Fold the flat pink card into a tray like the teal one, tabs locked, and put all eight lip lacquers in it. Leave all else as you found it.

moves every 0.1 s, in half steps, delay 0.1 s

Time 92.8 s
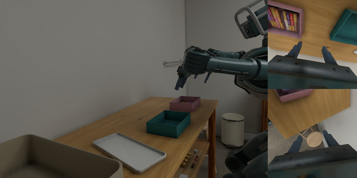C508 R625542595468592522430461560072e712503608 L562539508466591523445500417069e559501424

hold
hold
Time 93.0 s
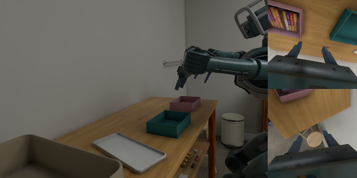C508 R625542595468592522430461560072e712503608 L562539508466591523445500417069e559501424

done
